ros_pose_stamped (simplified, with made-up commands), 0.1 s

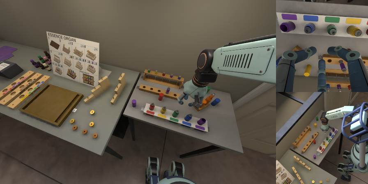R 365 21 129, 1 -2 -100, 59 81 -1, 30, tips 0 -23 147, 20 12 146, -20 11 147. Base. Camera 49 222 592, 58 10 -81, 16 -99 0
pose: {position: {x: 0.3655, y: 0.0205, z: 0.1290}, orientation: {x: 0.309, y: 0.951, z: -0.010, w: 0.007}}
gripper: {position: 0.0300}
thumb: {thumb_x: 0.0000, thumb_y: -0.0230, thumb_z: 0.1469}
index: {index_x: 0.0199, index_y: 0.0116, index_z: 0.1462}
middle: {middle_x: -0.0199, middle_y: 0.0112, middle_z: 0.1469}
base: {forward: 0.0000, left: 0.0000, turn_left: 0.000}

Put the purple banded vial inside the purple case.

pose: {position: {x: 0.4120, y: 0.0511, z: 0.1288}, orientation: {x: 0.309, y: 0.951, z: -0.001, w: 0.003}}
gripper: {position: 0.0304}
thumb: {thumb_x: 0.0000, thumb_y: -0.0229, thumb_z: 0.1470}
index: {index_x: 0.0200, index_y: 0.0111, index_z: 0.1463}
middle: {middle_x: -0.0198, middle_y: 0.0112, middle_z: 0.1469}
base: {forward: -0.0001, left: 0.0001, turn_left: 0.000}
